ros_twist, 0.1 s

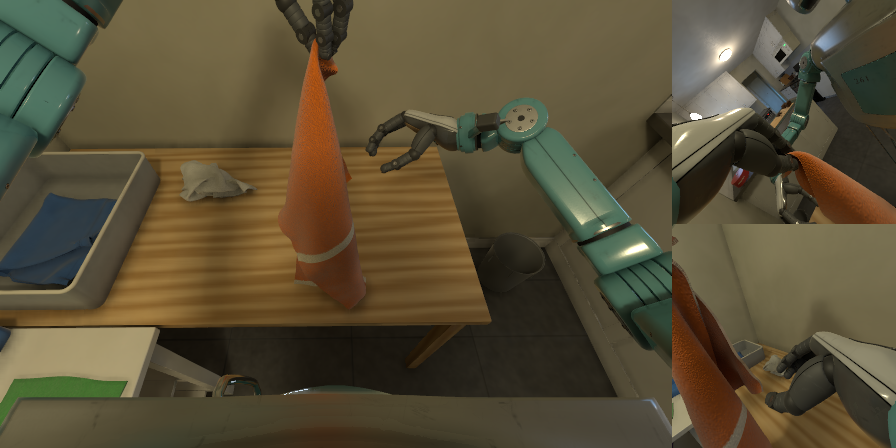R 511 -81 390, -30 77 -56, 89 44 11, 33, tips 15 23 124, 21 71 126, 4 71 126. L 452 16 607, -17 -30 -94, 46 82 -34, 0, tips 16 -38 126, 21 -52 126, 5 -50 127. Base. Head 0 54. Camera 95 0 759, 58 0 -81, 0 -100 0

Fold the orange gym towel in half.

right_twist: {linear: {x: 0.000, y: 0.038, z: -0.002}, angular: {x: 0.18, y: 0.44, z: -0.21}}
right_gripper: {position: 0.033}
right_thumb: {thumb_x: 0.000, thumb_y: 0.000, thumb_z: 0.000}
right_index: {index_x: 0.000, index_y: 0.000, index_z: 0.000}
right_middle: {middle_x: 0.000, middle_y: 0.000, middle_z: 0.000}
left_twist: {linear: {x: 0.000, y: 0.000, z: 0.000}, angular: {x: 0.00, y: 0.00, z: 0.00}}
left_gripper: {position: 0.000}
left_thumb: {thumb_x: 0.000, thumb_y: 0.000, thumb_z: 0.000}
left_index: {index_x: 0.000, index_y: 0.000, index_z: 0.000}
left_middle: {middle_x: 0.000, middle_y: 0.000, middle_z: 0.000}
cmd_vel: {linear: {x: 0.000, y: 0.000}, angular: {z: 0.00}}
head: {pan: 0.00, tilt: 0.00}
